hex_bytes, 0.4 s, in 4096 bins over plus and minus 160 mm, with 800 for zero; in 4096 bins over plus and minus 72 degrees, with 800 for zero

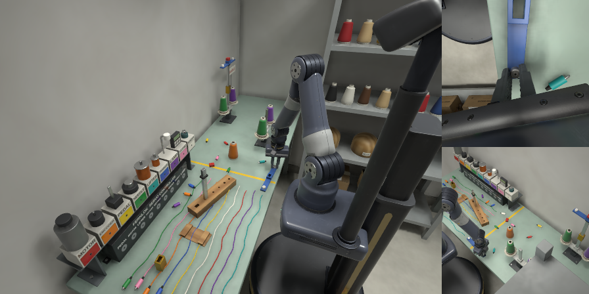R 266 807 984, 0 100 0, -99 0 14, 15. Base. Camera 830, -1 57 82, 100 2 0

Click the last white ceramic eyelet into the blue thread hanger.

8007FD8128027FB800BF0800800800
